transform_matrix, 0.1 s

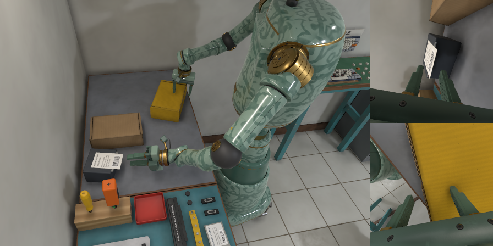R 391 -145 85, 4 0 -100, 100 0 4, 71. L 533 329 88, 97 11 -20, -20 -1 -98, 32. Base. Camera 288 948 990, 5 -69 -72, -99 -13 6
right matrix: 0.004 0.999 0.039 0.391 1.000 -0.004 0.002 -0.145 0.002 0.039 -0.999 0.085; gripper: 0.071
left matrix: 0.111 -0.204 0.973 0.533 -0.994 -0.008 0.112 0.329 -0.015 -0.979 -0.204 0.088; gripper: 0.032
base: 0.000 0.000 0.000

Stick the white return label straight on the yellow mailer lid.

right matrix: 0.004 0.999 0.034 0.391 1.000 -0.004 0.002 -0.145 0.002 0.034 -0.999 0.084; gripper: 0.070
left matrix: 0.111 -0.204 0.973 0.546 -0.994 -0.008 0.112 0.330 -0.015 -0.979 -0.204 0.085
